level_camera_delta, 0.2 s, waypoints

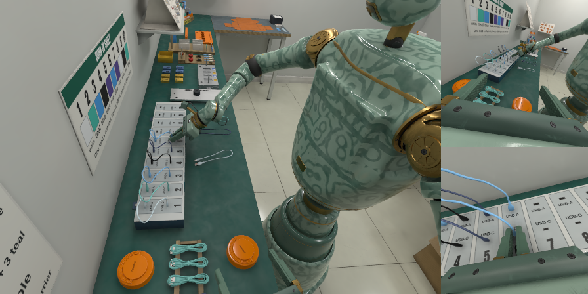R -141 649 769, -76 64 -7, -10 -1 100, 9. L 96 490 199, -36 21 91, 93 1 37, 110. Base. Camera 717, 6 66 75, 100 -9 0

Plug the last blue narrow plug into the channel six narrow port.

R501501500500500499514 L500500500 B500500500
